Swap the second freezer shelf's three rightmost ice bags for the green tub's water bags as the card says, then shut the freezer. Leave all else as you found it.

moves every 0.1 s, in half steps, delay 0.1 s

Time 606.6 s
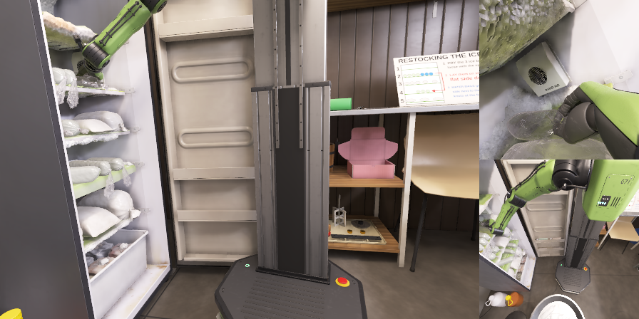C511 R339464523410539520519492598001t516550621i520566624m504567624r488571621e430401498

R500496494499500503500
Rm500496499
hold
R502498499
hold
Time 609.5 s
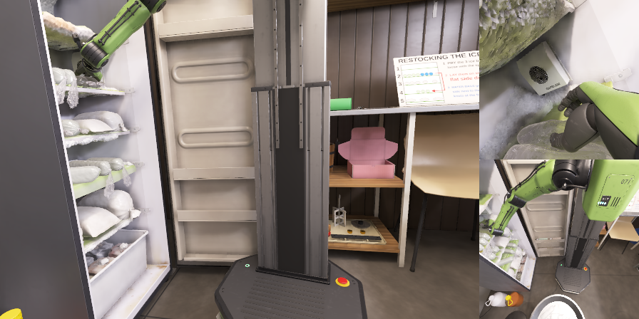C511 R339463522410538520519493598044t514535624i521595625m504594625r488596622e430401498

hold
hold
hold
hold
R510490497503500503500
R521482493506498506500
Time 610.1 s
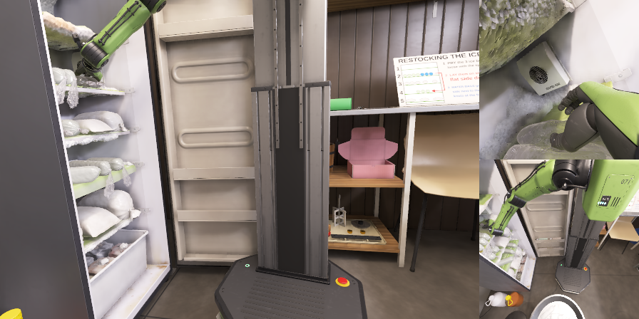C511 R340463522410537520519493598046t514535624i521596625m504596625r488596622e430401498

R534476489509498508500
R546476488509496510500
R558478486507496510500
R568480483507494510500
R579484479
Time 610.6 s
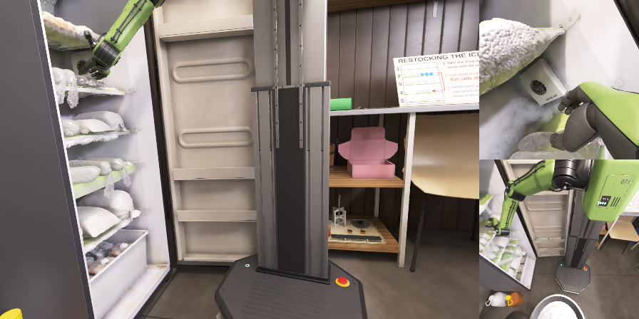C511 R352457519406529519516487598046t514534624i521596625m504596625r488596622e431392505

R591490476504496505500
R599492475501496502500
R599492475498498501500
R593494475497500499500
R579494477497502497500
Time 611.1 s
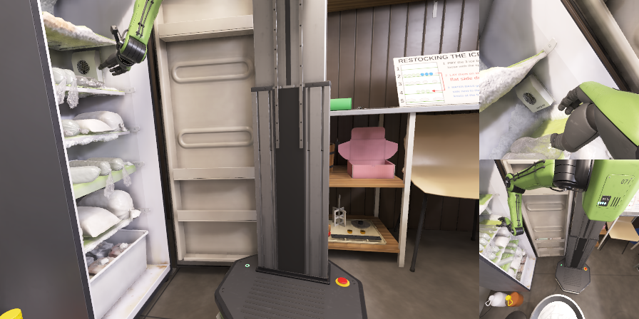C511 R379455512405528517514487598046t514534624i521596625m504596625r488596622e433386511

R548496487
hold
hold
hold
hold
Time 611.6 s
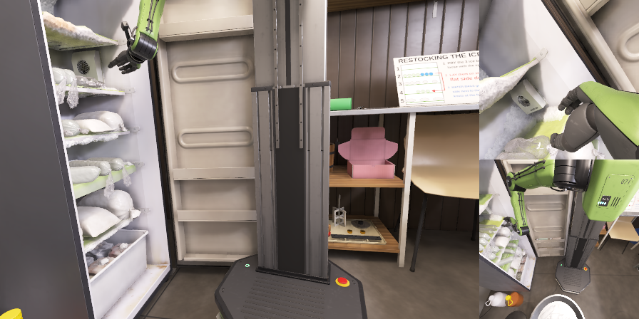C511 R383455511406528517514488598046t514534624i521596625m504596625r488596622e434386512

hold
R524518490477506507500t501476500i500487500m500487500r500487500
R548540481454512514500
R564554476439520521500
R569556472436524522500
R572560469436528522500
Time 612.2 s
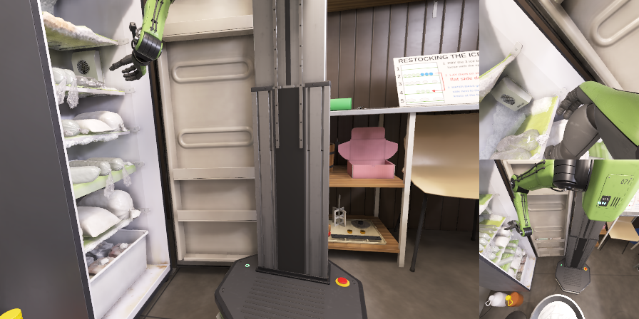C511 R392463508405524518524522595057t514512624i521583625m504584625r488584622e441393515

R571560467436532522500
R571560467438534522500
R573560465439536521500
R575560464441540518500
R575558464443544520500
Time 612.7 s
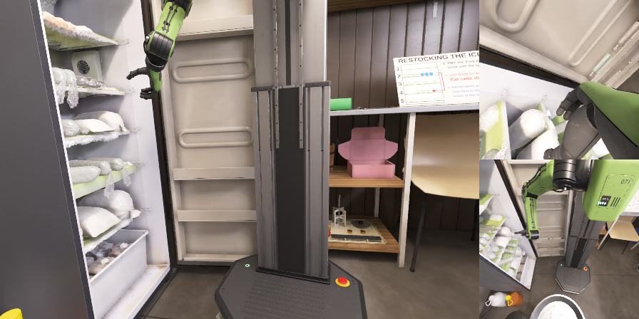C511 R413479499410521537539576552057t514511624i521583625m504583625r488583622e453404518

R576558462445548519500
R576558462448550516500
R578558461450552515500
R578556461452554515500
R580556460454558514500
